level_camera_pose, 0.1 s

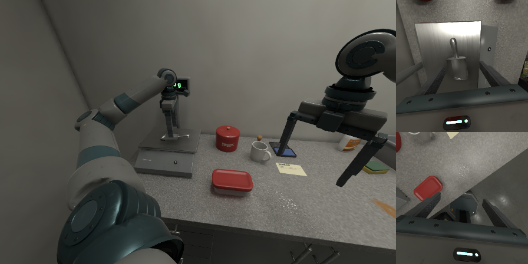R 301 260 269, 0 100 0, 61 0 -79, 128. L -134 344 615, 0 100 1, -1 1 -100, 104. Camera 529, 0 51 86, 100 0 0
R575565317500600500561500421128 L466586404500600501499501400104

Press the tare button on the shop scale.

L466586403500600501499501400104
